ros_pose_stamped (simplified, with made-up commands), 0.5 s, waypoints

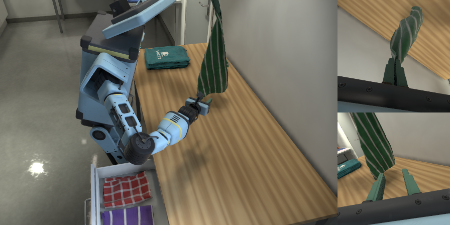R 469 -104 1046, 50 85 -18, 86 -50 0, 39. L 520 201 1387, 38 0 -93, -53 82 -22, 2. Base. Camera 317 -1238 1893, -2 77 -64, 100 4 0
right_pose: {position: {x: 0.4686, y: -0.1037, z: 1.0459}, orientation: {x: -0.664, y: -0.383, z: -0.557, w: 0.319}}
right_gripper: {position: 0.0393}
left_pose: {position: {x: 0.5197, y: 0.2011, z: 1.3869}, orientation: {x: -0.292, y: 0.937, z: -0.060, w: 0.184}}
left_gripper: {position: 0.0018}
base: {forward: 0.0000, left: 0.0000, turn_left: 0.000}

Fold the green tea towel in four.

right_pose: {position: {x: 0.4680, y: -0.1032, z: 1.0459}, orientation: {x: -0.665, y: -0.384, z: -0.555, w: 0.319}}
left_pose: {position: {x: 0.5197, y: 0.2015, z: 1.3872}, orientation: {x: -0.293, y: 0.936, z: -0.060, w: 0.184}}
left_gripper: {position: 0.0000}
base: {forward: -0.0001, left: 0.0000, turn_left: 0.000}
